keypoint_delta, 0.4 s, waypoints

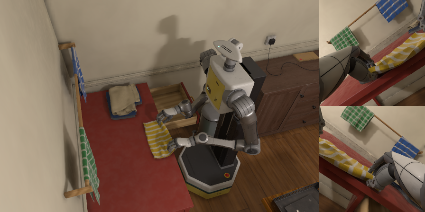R 17 1501 1202, -59 77 -24, -71 -63 -29, 17, tips 16 34 134, 25 67 136, 6 66 136, -11 66 132. L 86 1502 976, -63 77 -11, 76 64 14, 16, tips 16 -35 134, 25 -67 135, 6 -68 135, -11 -66 131. Base. Camera 2328, 0 74 68, 100 0 0

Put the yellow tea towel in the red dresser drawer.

R502502502488488495512510505t502519495i499488497m500492498r500492500 L502502500493492498509506501t501490498i499507499m500505499r500506500 B500500500
